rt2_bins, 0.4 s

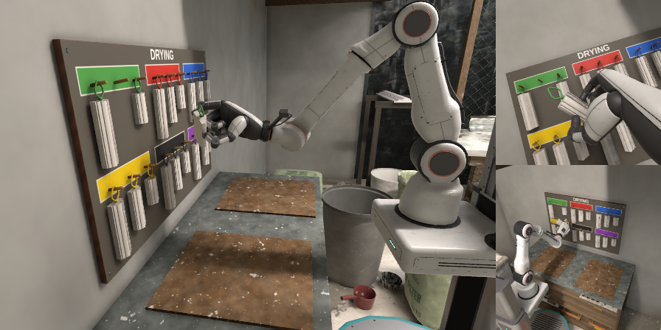R 731 12 1196, 79 55 -25, 58 -56 59, 25, tips 23 35 155, 24 98 156, 9 64 89, -14 61 80, -31 59 72. Base. Camera 505 857 1382, 9 -94 -32, -100 -9 -1

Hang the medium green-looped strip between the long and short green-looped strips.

0 155 164 151 169 129 86 236 128 128 128 128 128 128 128 128 128 128 128 128 128 128 128 128 128 128
